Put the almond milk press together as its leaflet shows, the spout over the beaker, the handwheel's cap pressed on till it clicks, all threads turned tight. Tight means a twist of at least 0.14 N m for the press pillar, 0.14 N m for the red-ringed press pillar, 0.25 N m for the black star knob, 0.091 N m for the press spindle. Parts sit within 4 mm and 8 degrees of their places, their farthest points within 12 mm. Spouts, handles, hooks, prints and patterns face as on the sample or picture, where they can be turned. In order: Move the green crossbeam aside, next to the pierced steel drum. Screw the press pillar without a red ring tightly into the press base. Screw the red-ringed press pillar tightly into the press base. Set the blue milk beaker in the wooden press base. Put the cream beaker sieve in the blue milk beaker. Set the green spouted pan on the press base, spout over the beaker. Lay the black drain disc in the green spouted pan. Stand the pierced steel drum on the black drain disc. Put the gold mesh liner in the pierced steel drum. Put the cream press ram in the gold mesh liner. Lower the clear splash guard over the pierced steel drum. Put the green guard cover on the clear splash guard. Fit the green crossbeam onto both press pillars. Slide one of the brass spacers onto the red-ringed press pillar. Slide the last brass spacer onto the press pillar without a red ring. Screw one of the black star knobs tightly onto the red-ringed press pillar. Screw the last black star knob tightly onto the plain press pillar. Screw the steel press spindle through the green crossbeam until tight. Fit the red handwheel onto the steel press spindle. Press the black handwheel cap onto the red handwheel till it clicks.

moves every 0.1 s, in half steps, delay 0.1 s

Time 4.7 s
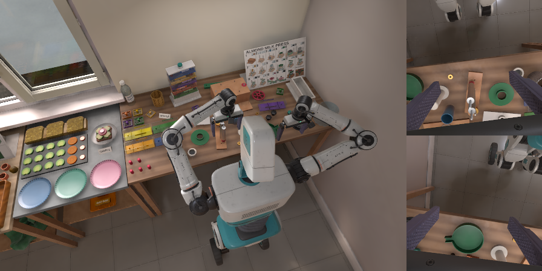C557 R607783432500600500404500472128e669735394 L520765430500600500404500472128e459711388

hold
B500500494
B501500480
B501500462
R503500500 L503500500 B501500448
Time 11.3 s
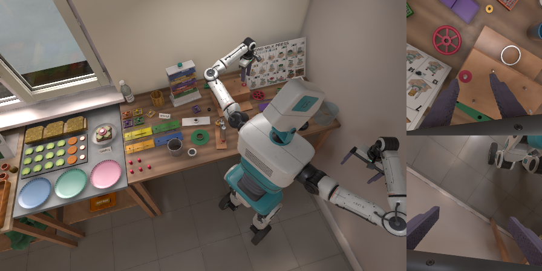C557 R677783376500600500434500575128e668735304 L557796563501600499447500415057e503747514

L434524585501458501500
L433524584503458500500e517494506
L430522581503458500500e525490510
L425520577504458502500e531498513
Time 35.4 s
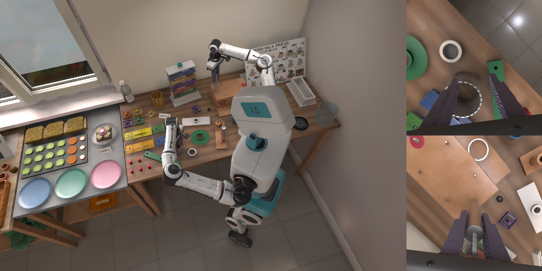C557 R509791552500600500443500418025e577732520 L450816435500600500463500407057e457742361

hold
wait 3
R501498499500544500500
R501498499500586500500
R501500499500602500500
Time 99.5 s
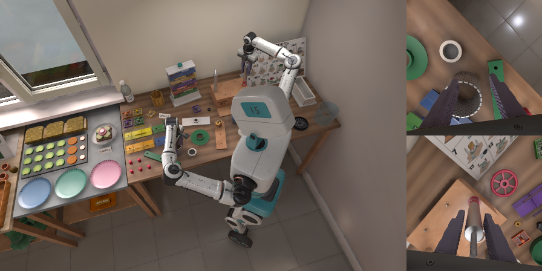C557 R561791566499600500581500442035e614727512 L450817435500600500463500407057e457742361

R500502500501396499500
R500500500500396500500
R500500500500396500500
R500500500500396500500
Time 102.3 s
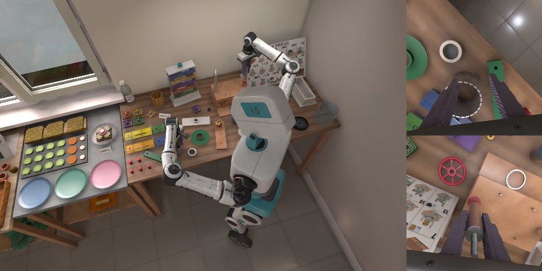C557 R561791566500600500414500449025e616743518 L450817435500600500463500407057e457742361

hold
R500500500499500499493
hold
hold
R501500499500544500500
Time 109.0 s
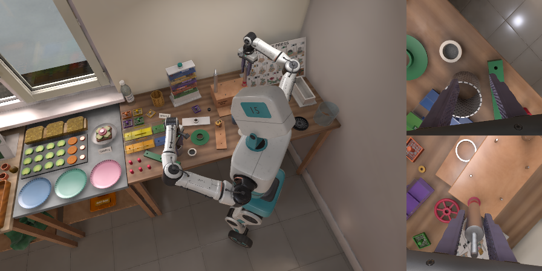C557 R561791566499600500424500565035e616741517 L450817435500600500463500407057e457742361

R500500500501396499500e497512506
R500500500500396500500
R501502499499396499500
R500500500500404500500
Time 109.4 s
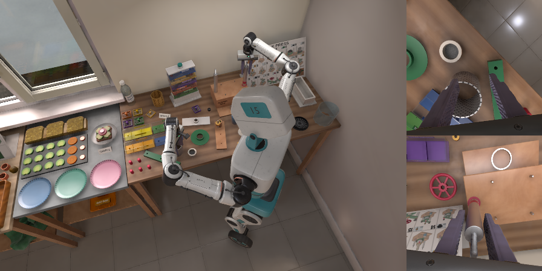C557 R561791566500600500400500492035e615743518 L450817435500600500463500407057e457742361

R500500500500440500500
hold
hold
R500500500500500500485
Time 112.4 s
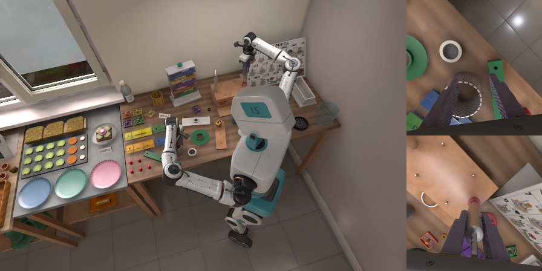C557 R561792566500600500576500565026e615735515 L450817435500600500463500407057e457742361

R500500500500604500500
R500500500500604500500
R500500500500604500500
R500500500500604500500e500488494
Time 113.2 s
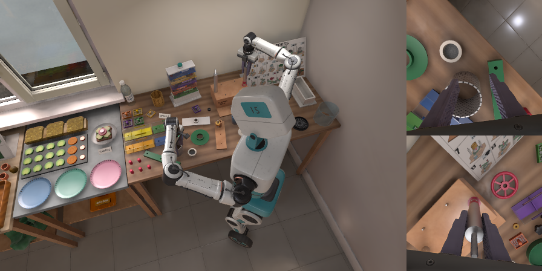C557 R561792566500600500565500424026e613727512 L450817435500600500463500407057e457742361

R500500500500604500500
R500500500500604500500
R500500500500604500500
R500500500500604500500e491480490
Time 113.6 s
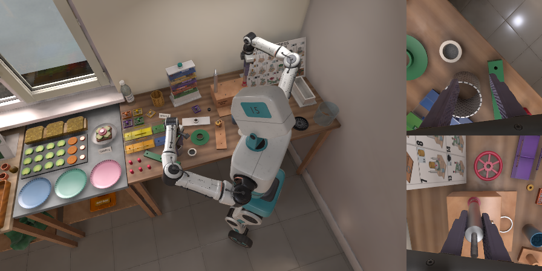C557 R561792566500600500501500400026e612723511 L450817435500600500463500407057e457742361

R500500500500596500510
R500500500500560500500
hold
hold
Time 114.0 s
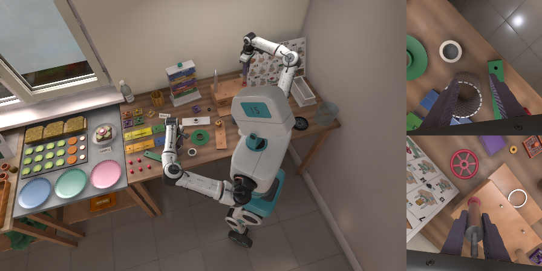C557 R561792566500600500440500420036e609719509 L450817435500600500463500407057e457742361

R500500500500500500500
hold
hold
R500500500500456500500
R500500500500412500500
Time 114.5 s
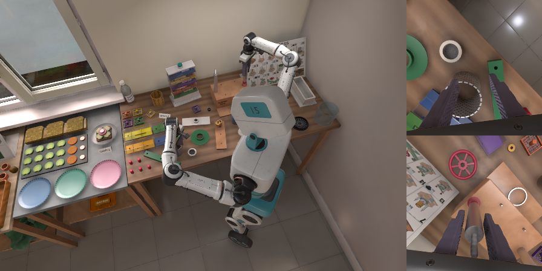C557 R561792566500600500443500418036e609719509 L450816435500600500463500407057e457742361

R500500500500396500500
R500500500500396500500
R500500500501396499500
R500500500500396500500
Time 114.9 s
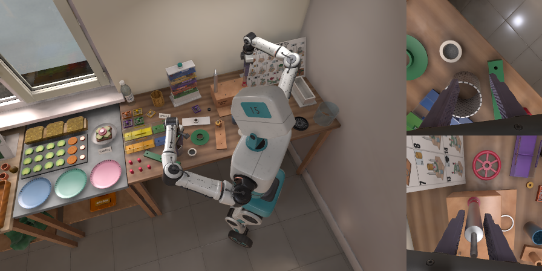C557 R561792566500600500517500401036e612724511 L450817435500600500463500407057e457742361

R500500500500396500500
R500502500500396500500e509528510
R500500500500396500500
R500500500500396500500
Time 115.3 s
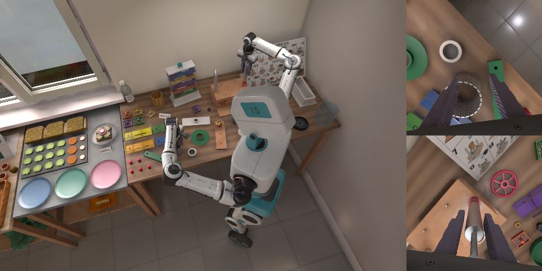C557 R561792566500600500582500442036e614729513 L450817435500600500463500407057e457742361

R500500500500396500500
R500500500500396500500
R500500500500396500500
R500500500500396500500
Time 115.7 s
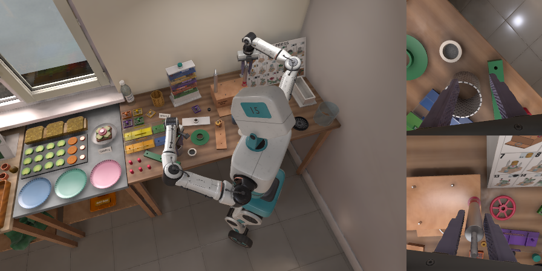C557 R561792566500600500596500527036e615734515 L450817435500600500463500407057e457742361

R500500500500396500500
R500500500500396500500
R500500500500396500500
R500502500500396500500
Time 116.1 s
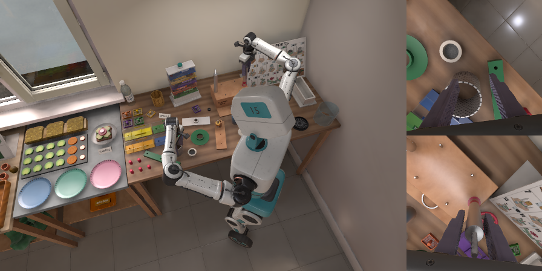C557 R561792566500600500557500582036e615736516 L450816435500600500463500407057e457742361

R500500500500396500500
R500500500500396500500e501520507
R500500500500396500500
R500502500500396500500
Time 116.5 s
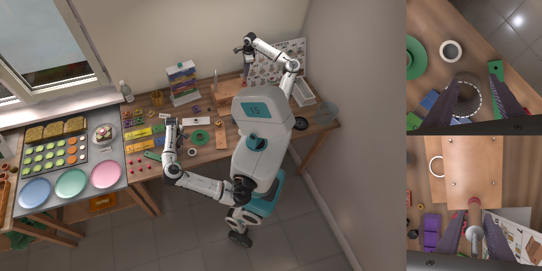C557 R561792566500600500482500598036e616739517 L450816435500600500463500407057e457742361

R500500500500396500500
R500500500500396500500
R500500500500396500500
R500500500500396500500
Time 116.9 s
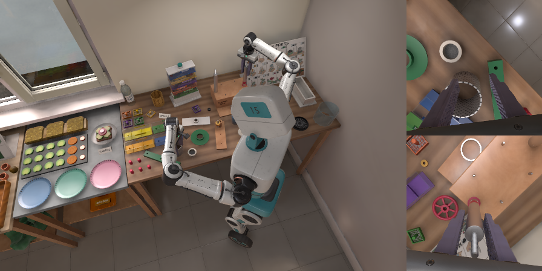C557 R561792566500600500418500557036e616742517 L450817435500600500463500407057e457742361

R500500500501396499500
R500500500501396499500
R500500500500396500500
R500500500500402500500
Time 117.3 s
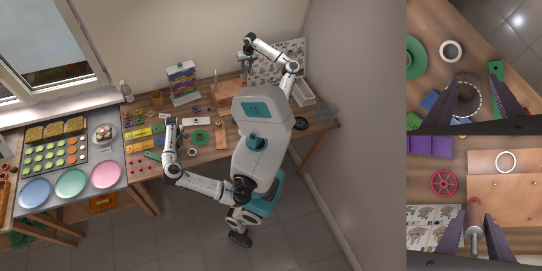C557 R561792566500600500402500482036e616743518 L450817435500600500463500407057e457742361

R500500500500438500500
hold
hold
R500500500500500500484
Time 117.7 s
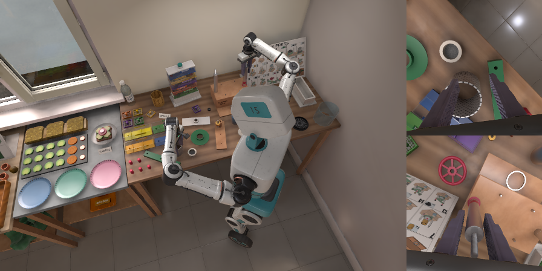C557 R561792566500600500415500447036e616743518 L450817435500600500463500407057e457742361

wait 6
R500500500500500500490
hold
hold
R500500500500546500500e499502501
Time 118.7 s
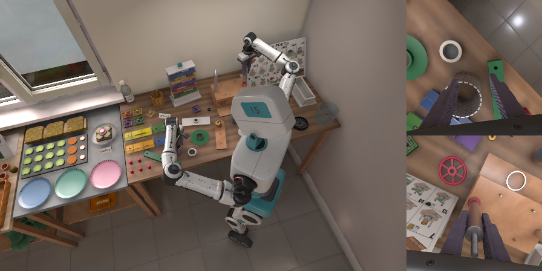C557 R561792566500600500415500447025e616743518 L450817435500600500463500407057e457742361

R500500500500590500500
R500500500500604500500
R500500500500606500500
R500500500500606500500
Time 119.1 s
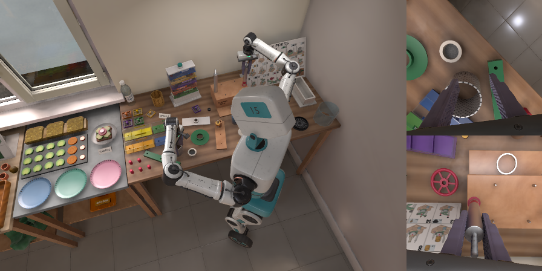C557 R561792566500600500400500497025e616743518 L450817435500600500463500407057e457742361

R500500500500606500500e497494500
R500500500500606500500
R500500500500606500500
R500500500500606500500
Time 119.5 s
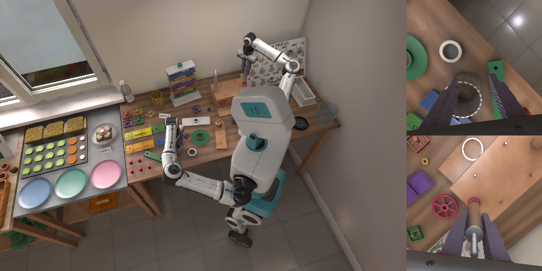C557 R561792566500600500428500570025e616741517 L450817435500600500463500407057e457742361

R500500500500606500500
R500500500500606500500e503498497
R500500500500606500500
R500500500500606500500
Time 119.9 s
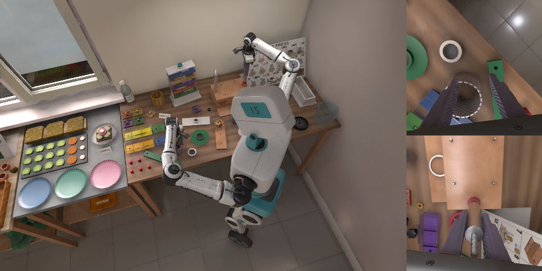C557 R561792566500600500510500599025e615739517 L450816435500600500463500407057e457742361

R500500500501606501500
R500500500500606500500
R500500500501606501500
R500500500501606501500
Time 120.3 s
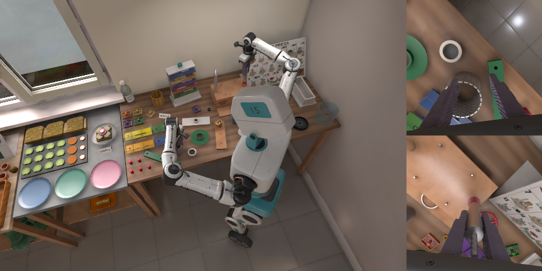C557 R561792566501600500572500569025e615736516 L450817435500600500463500407057e457742361

R500500500501606501500
R500500500501606501500
R500500500501606501500e500488494
R500500500501606501500
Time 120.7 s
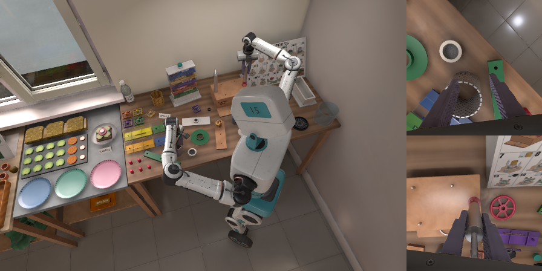C557 R561792566500600500599500487025e614732514 L450817435500600500463500407057e457742361

R500500500500606500500
R499500499500606500500
R500500500500606500500
R500500500500606500500e496482493
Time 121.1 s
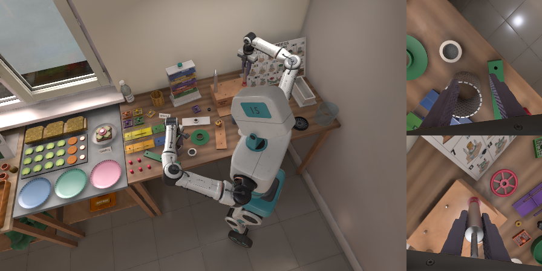C557 R561792566500600500567500426025e614729513 L450817435500600500463500407057e457742361

R500500500501602499500
R500500500501576499500
R500500500500546500500
R500500500500532500500
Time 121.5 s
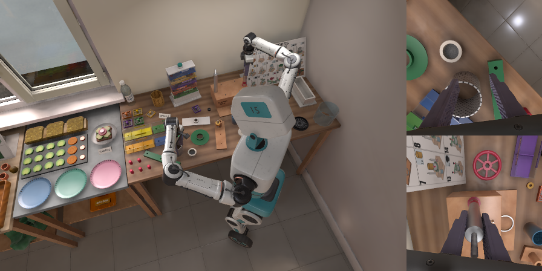C557 R561792566500600500503500400025e612724511 L450816435500600500463500407057e457742361

R500500500500534500500
R501500499500536500500
R500500500500538500500
R500500500500538500500
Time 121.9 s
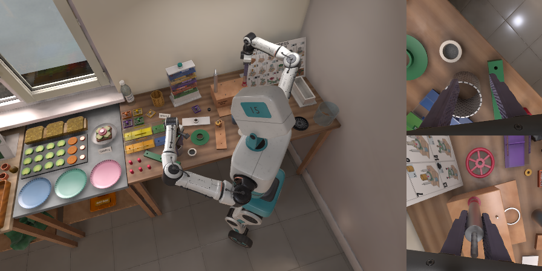C557 R561792566500600500483500401026e612723511 L450817435500600500463500407057e457742361

R501500499500538500500
R501500499500536500500
R501500499500534500500
R500500500500536500500
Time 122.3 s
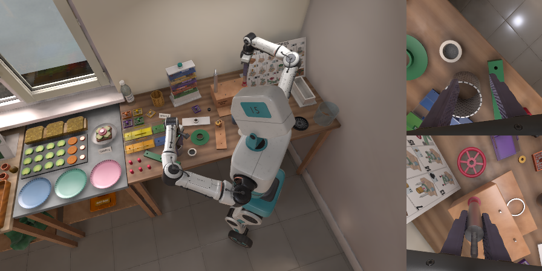C557 R561792566500600500458500409026e611721510 L450817435500600500463500407057e457742361

R500500500500536500500
R500500500500526500500
hold
hold
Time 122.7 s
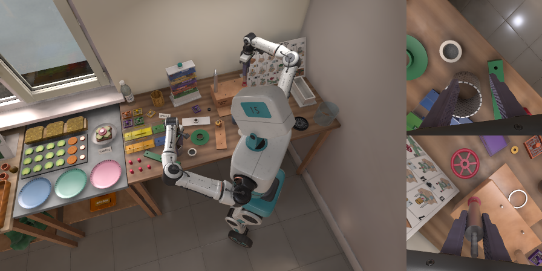C557 R561792566500600500443500418026e610719509 L450817435500600500463500407057e457742361

R500500500500506500514
hold
hold
hold
hold
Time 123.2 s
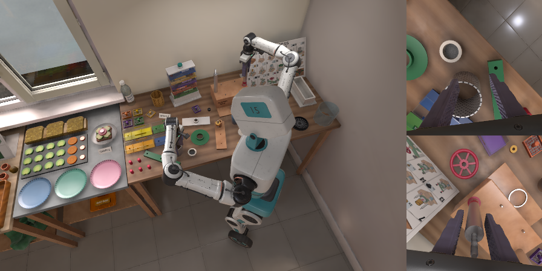C557 R561792566500600500442500419040e610719509 L450817435500600500463500407057e457742361

hold
hold
hold
R500482500500498500500
R500462500500496500500
